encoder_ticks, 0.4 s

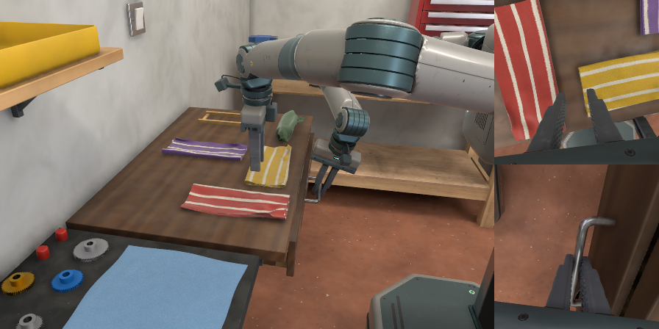R joints 84 11 -107 115 -116 91 19, 501 -12 720, 27 -17 -95, 96 2 28, 12. L joints 108 34 -113 92 110 -71 52, 656 174 893, 0 -14 -99, -1 -99 14, 32. Torso joints 595. Base. Camera 492 1058 1333, 19 -88 -45, -98 -21 1
2999,2170,830,3362,726,3085,2267,12,3281,2436,766,3095,3295,1238,2637,32,595,0,0,2048

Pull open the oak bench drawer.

2997,2167,828,3377,725,3091,2279,6,3281,2436,765,3096,3295,1239,2636,32,595,0,0,2048
